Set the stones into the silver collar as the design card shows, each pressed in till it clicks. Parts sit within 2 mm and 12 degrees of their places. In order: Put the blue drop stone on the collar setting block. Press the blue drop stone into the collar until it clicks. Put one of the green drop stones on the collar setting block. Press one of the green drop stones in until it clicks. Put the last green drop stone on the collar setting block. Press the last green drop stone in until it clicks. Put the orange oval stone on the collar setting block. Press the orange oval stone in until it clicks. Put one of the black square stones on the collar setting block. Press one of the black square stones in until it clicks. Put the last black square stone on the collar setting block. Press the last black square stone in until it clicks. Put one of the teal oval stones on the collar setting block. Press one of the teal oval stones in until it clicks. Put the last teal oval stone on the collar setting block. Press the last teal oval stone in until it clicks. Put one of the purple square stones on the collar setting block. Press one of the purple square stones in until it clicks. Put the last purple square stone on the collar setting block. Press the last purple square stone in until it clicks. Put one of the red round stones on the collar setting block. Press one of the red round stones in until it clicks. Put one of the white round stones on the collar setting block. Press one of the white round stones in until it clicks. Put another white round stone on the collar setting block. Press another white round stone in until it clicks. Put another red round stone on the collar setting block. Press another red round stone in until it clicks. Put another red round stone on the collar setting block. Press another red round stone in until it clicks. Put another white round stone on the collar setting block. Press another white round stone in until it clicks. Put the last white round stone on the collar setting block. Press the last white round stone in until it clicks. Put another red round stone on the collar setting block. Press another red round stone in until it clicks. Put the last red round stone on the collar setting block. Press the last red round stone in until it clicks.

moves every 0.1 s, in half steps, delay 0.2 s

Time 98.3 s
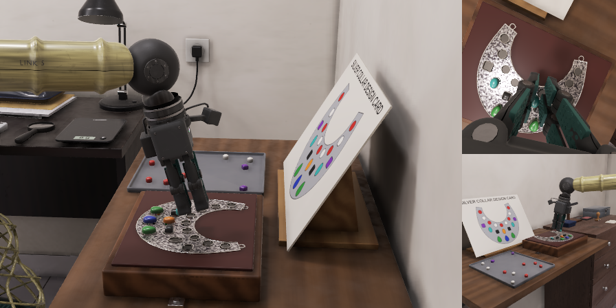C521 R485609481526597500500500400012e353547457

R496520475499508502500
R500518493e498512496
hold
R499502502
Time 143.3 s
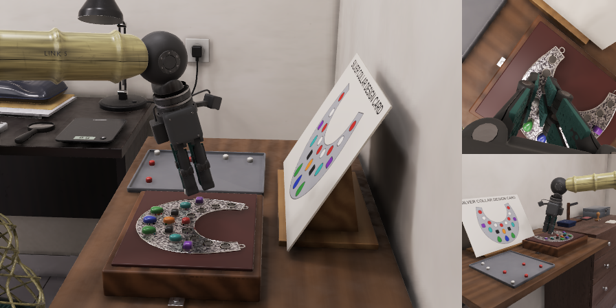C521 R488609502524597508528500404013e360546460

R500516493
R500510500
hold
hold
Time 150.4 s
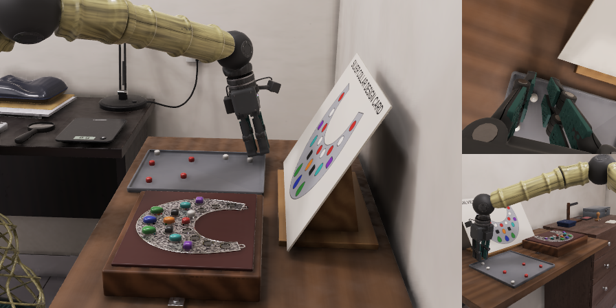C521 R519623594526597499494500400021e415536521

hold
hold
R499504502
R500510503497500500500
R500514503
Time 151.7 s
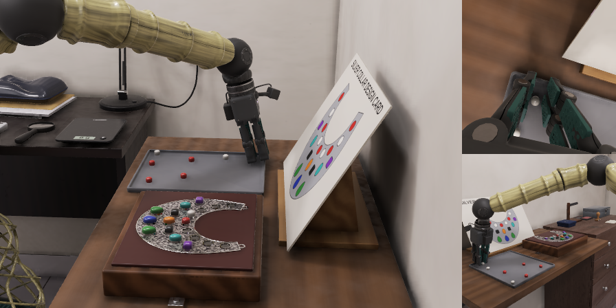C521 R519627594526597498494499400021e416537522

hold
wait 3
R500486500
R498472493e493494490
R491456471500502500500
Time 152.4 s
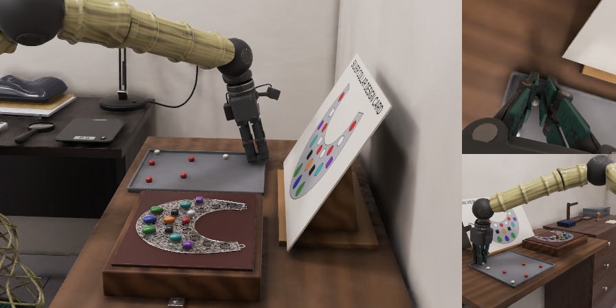C521 R519627594526597498494499400013e416536522

R484450441
R477450413502504501500e452476434
R470458393502506501500e444482421
R468468382500508500500e441486419
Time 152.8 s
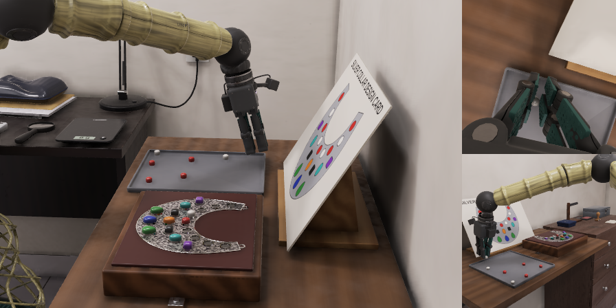C521 R516618585526597498493499400013e409532513

R469472380500512500500e440490423
R469478380499514502500e439494428
R468482379499512502500e438496432
R468486379499512502500e439500435
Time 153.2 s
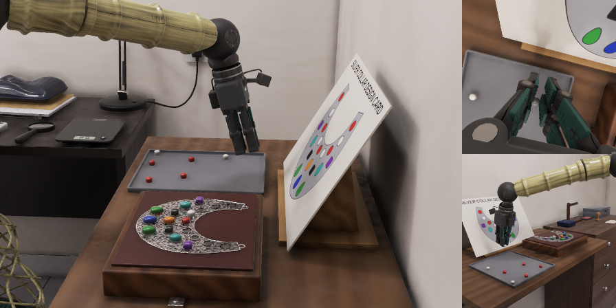C521 R510611560526596497485500401013e396530496

R468486379499512502500e438502436
R468490379499512502500e438506439
R468492379500512500500e437508444
R465494379500512500500e438512446
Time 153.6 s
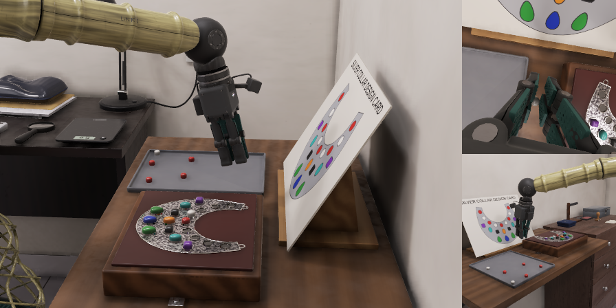C521 R502608534525597494477500403013e382530482

R465496379499512502500e438514449
R466500378497512500500e443516453
R470504383497512500500e445518457
R471508394500512500500e453518463
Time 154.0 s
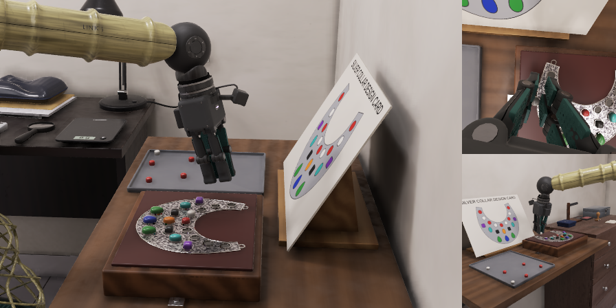C521 R495607508525597492468500405013e368534470

R475512409500510500500e460518470
R481514431499508502500e471516479
R486518452e482516484
R493518475497502500500
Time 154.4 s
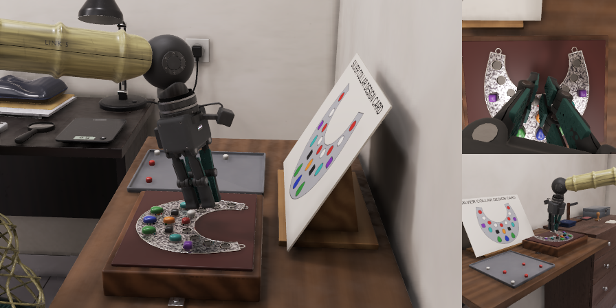C521 R489609486524597491461501408013e360538463

R497518490
hold
R500502503
hold
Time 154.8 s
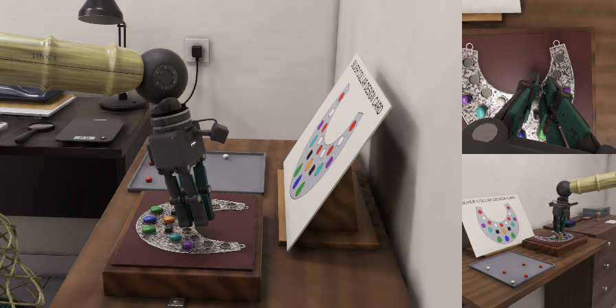C521 R487613481523597489460499408013e359539462

hold
R500502503
R500504503
R499506502501500498500
R499506502
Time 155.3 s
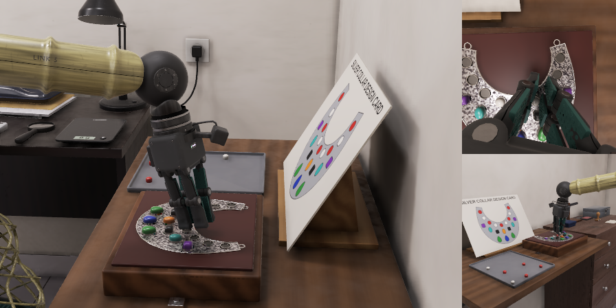C521 R488614481523597489460499408013e359539462

R500504500
R500504503
R500502503
hold
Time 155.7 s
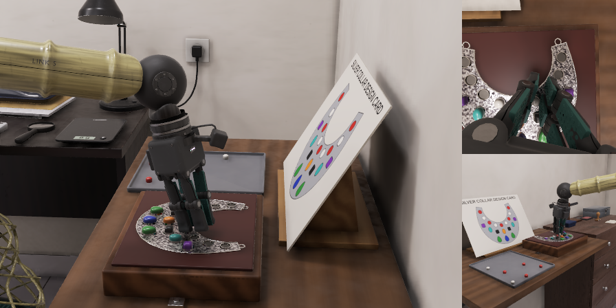C521 R488615481524596490460500408013e359540462

hold
R499502502500500500510
R499502502500500500505
hold
hold
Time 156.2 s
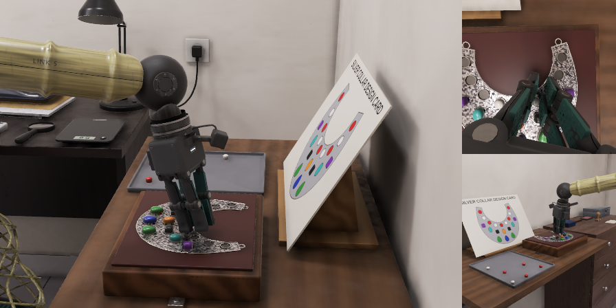C521 R487615481524597490460500408018e359540462

R502494501
R503486500
R503482500
R506484499
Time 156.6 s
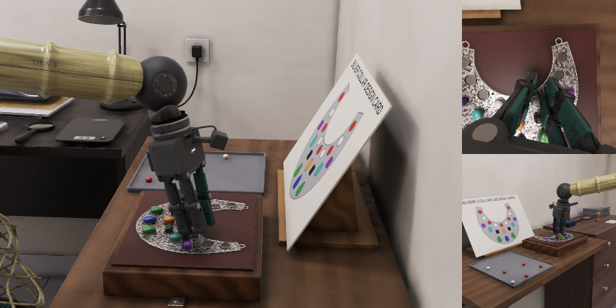C521 R488615481524597490460500408018e359540462

R507490498
hold
hold
R499500502500500500482
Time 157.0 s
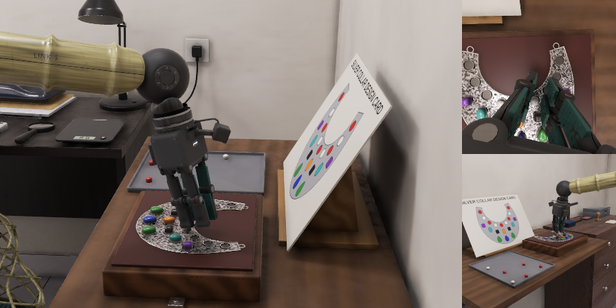C521 R489612480524597490460500408018e359539463

hold
hold
hold
hold
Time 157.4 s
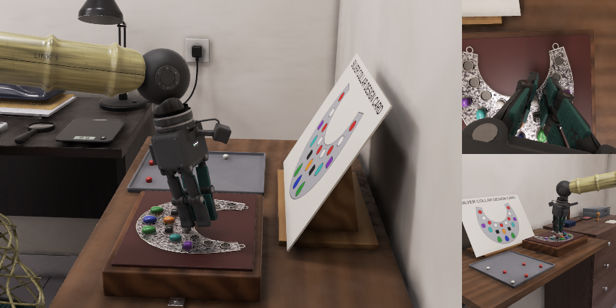C521 R489612480524597490460500408000e359539463

R500504503
R500508503
R500512500
R500510500
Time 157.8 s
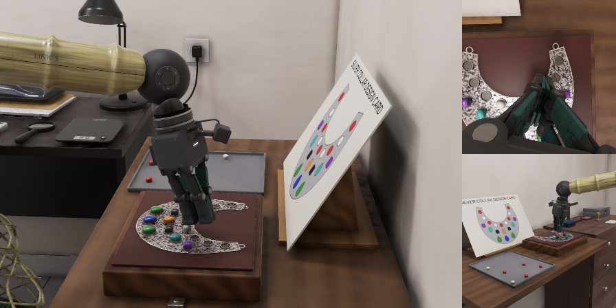C521 R489613480524597490460500408000e359539463

R500514500
R500518500
hold
hold
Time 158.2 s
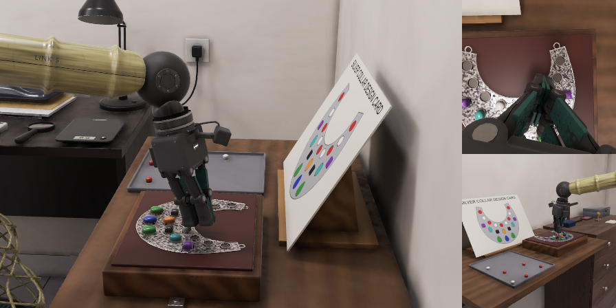C521 R489614480524597490460500408000e360539463

hold
R500504500e500506497
R498490506e497502498
R491470528e493488502
R482456559500498500521e492476507
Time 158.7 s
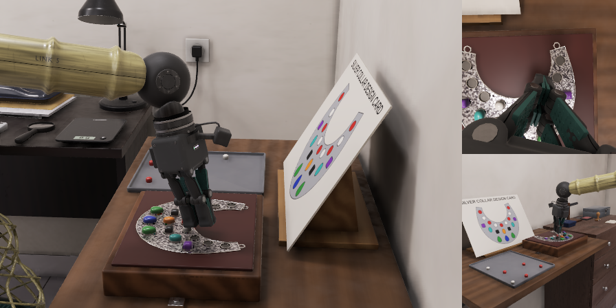C521 R489614480524597490460500408000e359540462

R471464590e493470510
R463482610499496502500e496470512
R460496617499494502500e502474514
R461500620500494500500e508476516
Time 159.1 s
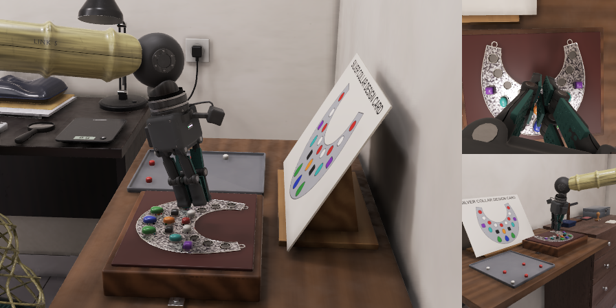C521 R484607495524597490461500408021e358534464

R461504620502494501500e513478520
R462508621502492501500e518476523
R464514620502492501500e525478526
R462518619502492501500e530478530
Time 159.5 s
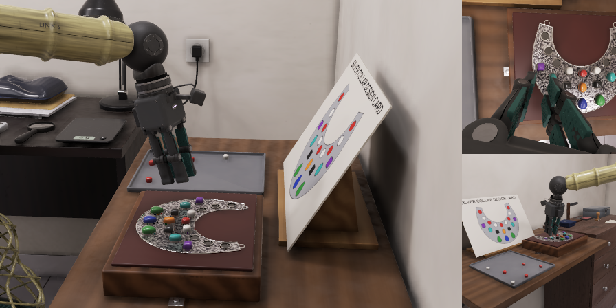C521 R476607520525596491465500406021e360529469

R462526619502492501500e536480532
R463530614502492501500e541484535
R468534601502494501500e541488535
R472538584502494501500e539494531
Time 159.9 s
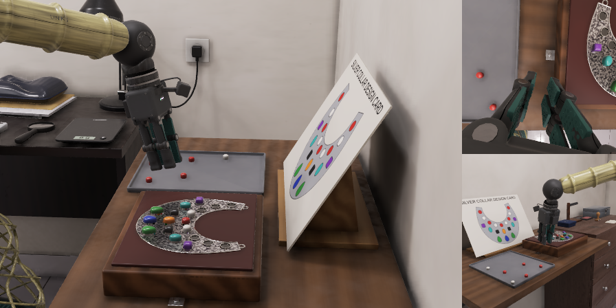C521 R467612548525596492471500404021e368524476

R480538560502494501500e533502522
R487536540500494500500e526506515
R492532521
R498522509
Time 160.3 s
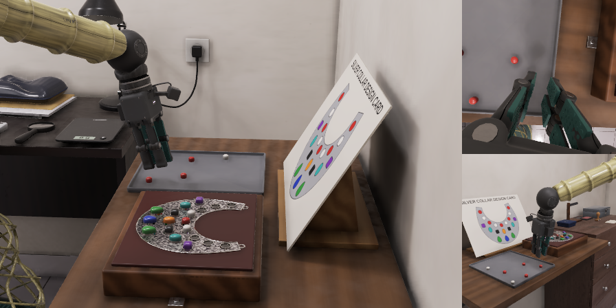C521 R463619561525597493475500403021e375523481

hold
R499502502
hold
hold
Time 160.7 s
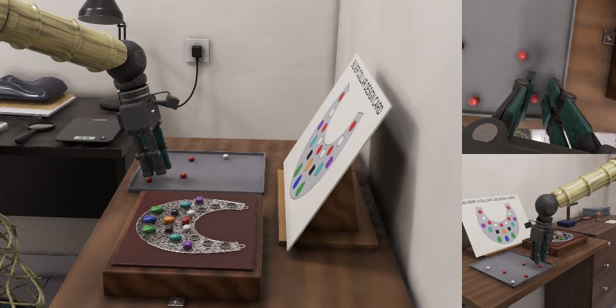C521 R462623563525597493476500403021e377524482

R500504500
R499510502
R499512502
R500512500
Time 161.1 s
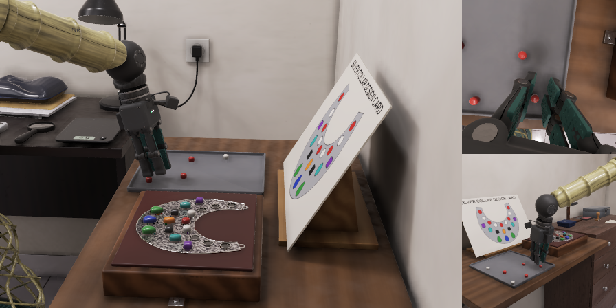C521 R462624563525597494476500403021e377524482

R500512500
R499508502
R499504502
R500502500
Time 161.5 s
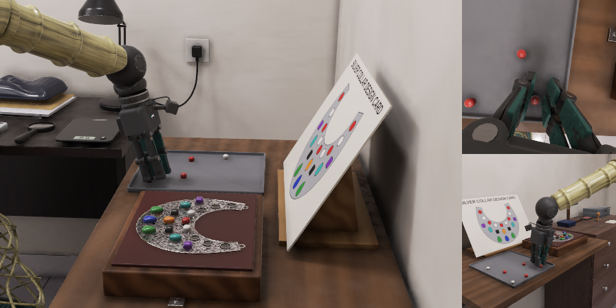C521 R462627563525597494476500403021e378525482

hold
R502500501500500500487
hold
hold
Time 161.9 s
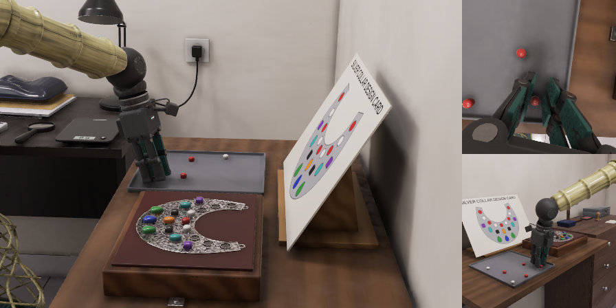C521 R462627563525597494476500403021e378525482

hold
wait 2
R499490502
R500476497e490498493
R506458485
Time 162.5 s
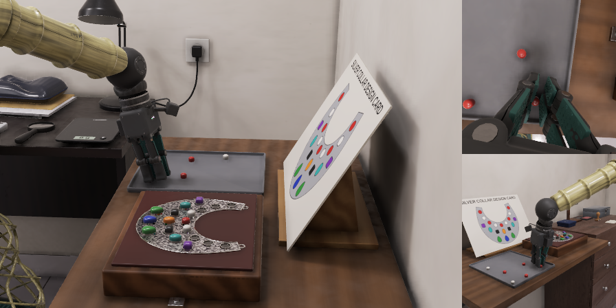C521 R462626563525597494476500403012e378524482

R517446468502498501500
R530446445502496501500
R539452427500494500500e467512471
R544464418500494500500e469520467
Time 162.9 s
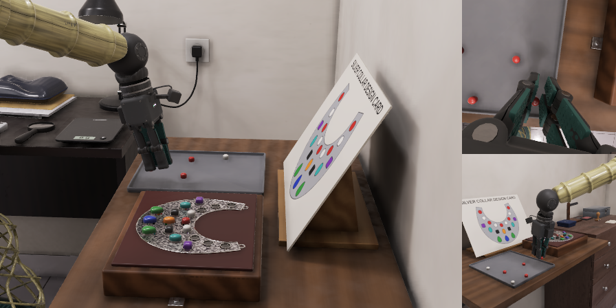C521 R466616556525597495477501403012e372523479

R545470416500494500500e476520472
R544476413498494499500e479520475
R544482413498492499500e484520478
R547486410498492499500e490522480
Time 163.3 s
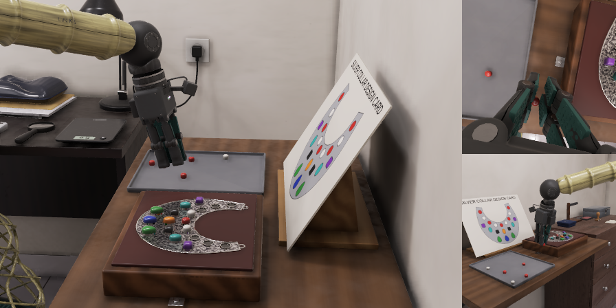C521 R475609538525597496482501402012e366528472

R548490411498492499500e493524482
R547496413498494499500e496524485
R545500416498494499500e501524488
R542504424498494499500
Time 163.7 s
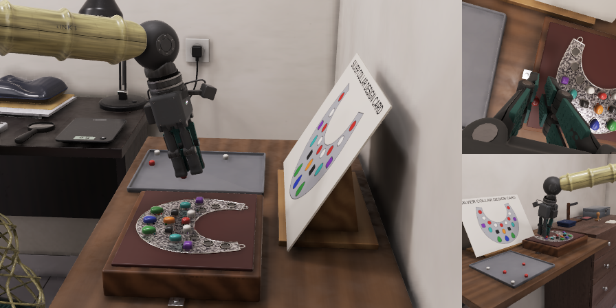C521 R485608519525597497488500401012e365533468

R535512436498494499500
R525518453498494499500
R515522469
R508520483
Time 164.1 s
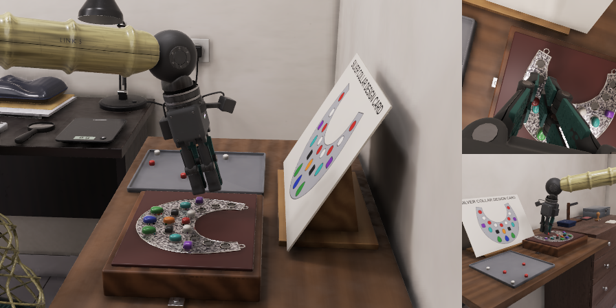C521 R493610503525597498493500400012e366537467

R504516495
R502506501501500498500
hold
R499498502
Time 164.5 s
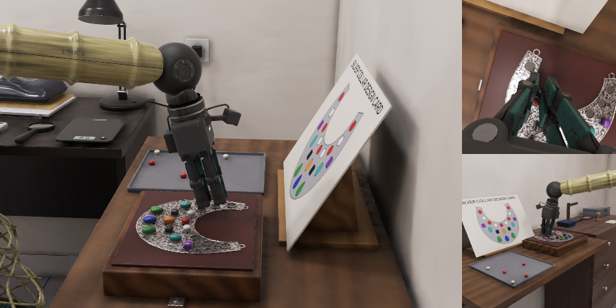C521 R494613502526597498493500400012e367539466

hold
R499500502
R499502502
R499506502
R499506502499500502500
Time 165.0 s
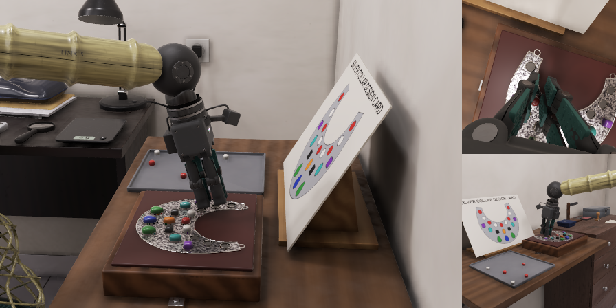C521 R493614502526597499493500400012e366539466

R499506502e501506498
R499504502e502510497
R500504500e500506497
hold
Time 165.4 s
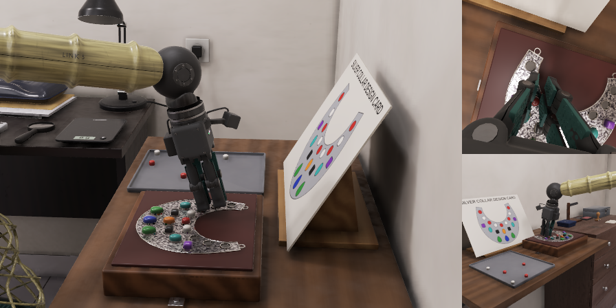C521 R493615502525597498493500400012e367540466

hold
R499504502500500500510
R499504502500500500506
hold
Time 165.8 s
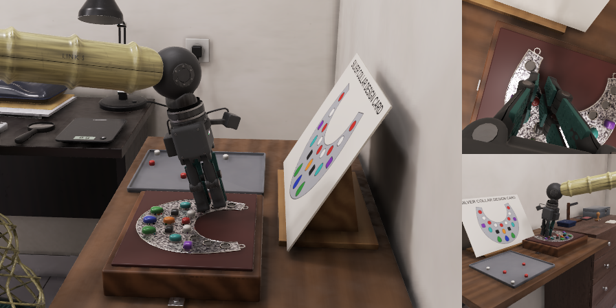C521 R493615502525597498493500400016e367540466

hold
R502494501
R503486502
R504482501
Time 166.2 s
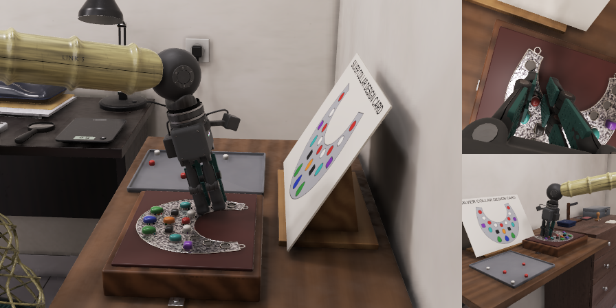C521 R493615502525597498493500400019e367540466

R504484501
R504490501
R504496501
hold
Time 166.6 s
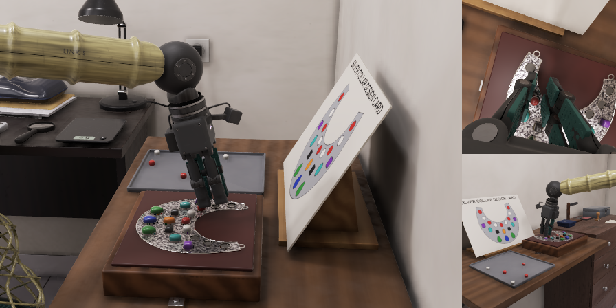C521 R494612502525597498493500400019e367539467

hold
R499500502500500500481
hold
hold
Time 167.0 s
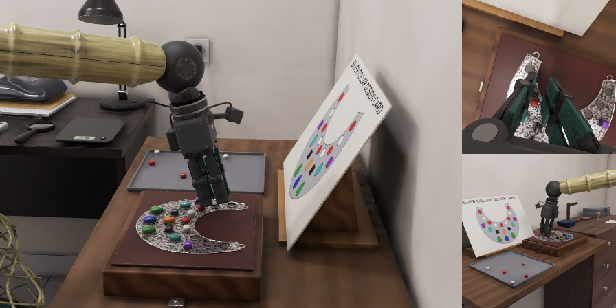C521 R494612502525597498493500400016e367539467

hold
R499502502
R499506502
R500510500
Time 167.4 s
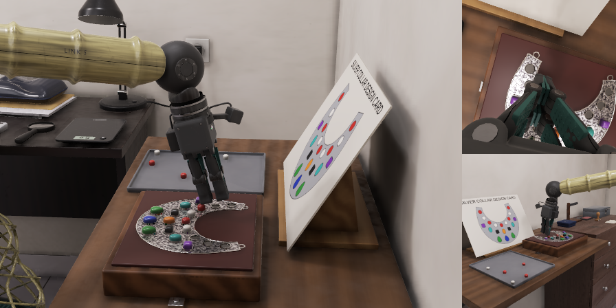C521 R494613502525597498493500400000e367539467

R502512501
R500514500
R500518500
hold
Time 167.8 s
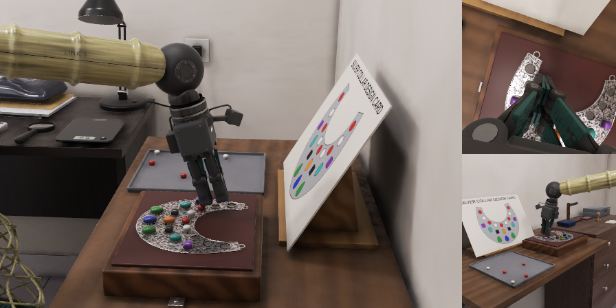C521 R494613502525597498493500400000e368539467

R500518500
hold
hold
R500506500
R499494504
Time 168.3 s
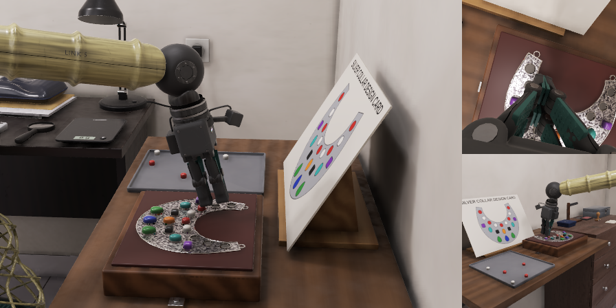C521 R494614502525597498493500400000e368539467

R497476520e496492502
R492458544500500500521e500484507
R485462571e504474515
R481480593e510472520
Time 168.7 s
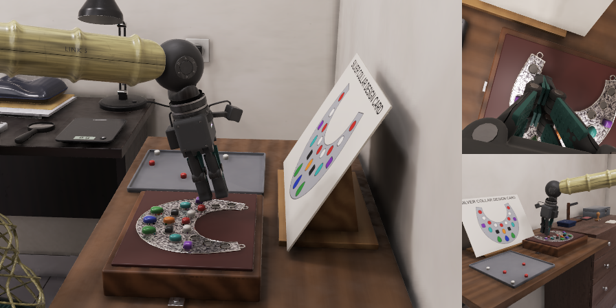C521 R493608508526597498493500400008e368538468

R481496600e518476523
R481500600e521476525
R479504602e524478528
R478510601e526480529
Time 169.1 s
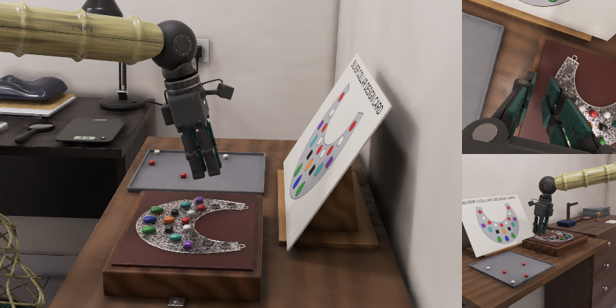C521 R490607527526597498493500400021e371532473

R479516599e528480533
R480518597e533482537
R480524597e535486536
R481530596e539490539
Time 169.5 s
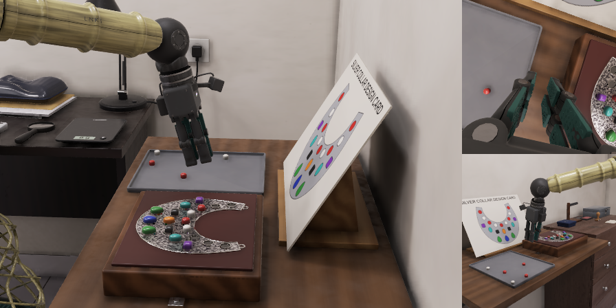C521 R485610548525597498493500400021e377527480

R484536582500498500500e537496535
R487536565e531500528
R489536544e525504521
R493534530e519506514
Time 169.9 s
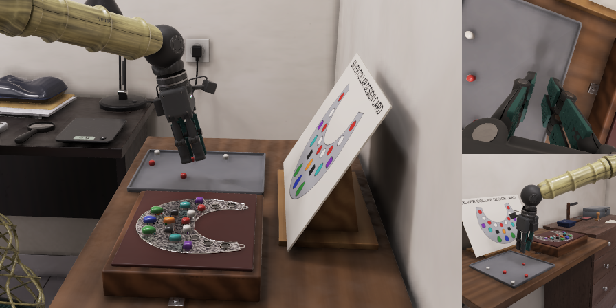C521 R482617566526597498494499400021e385526488

R496526515e512508507
R498518506e507508500
hold
hold
